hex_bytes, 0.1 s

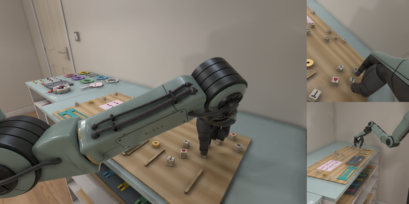R 153 303 382, 2 100 5, 51 -5 86, 14, tips 20 33 149, 21 80 150, 8 52 89, -13 48 79. Base. Camera 1220, 0 40 92, 100 1 0

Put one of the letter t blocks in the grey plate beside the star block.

7FD7FF8077F88037F4E0E800800800800800800800800800800800800800800800
